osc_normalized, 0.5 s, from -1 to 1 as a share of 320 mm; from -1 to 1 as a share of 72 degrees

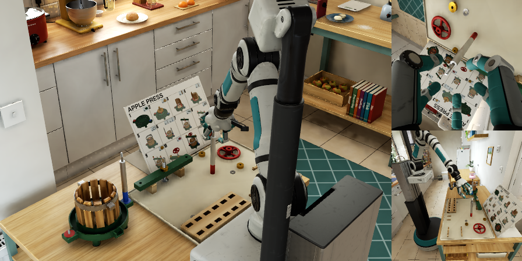R 608 -373 244, 47 -32 -82, 57 82 0, 71, tips 0 -49 147, 38 -12 147, 24 34 147, -23 33 147, -37 -12 147. Base. Camera -493 864 1251, 60 -61 -52, -72 -70 0

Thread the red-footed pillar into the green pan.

[0.078, -0.056, 0.040, 0.154, 0.232, -0.001, 0.54, 0.000, 0.055, -0.002, -0.031, 0.010, -0.001, -0.021, -0.031, -0.001, 0.021, -0.028, -0.001, 0.030, 0.009, -0.002, 0.000, 0.000, 0.000]
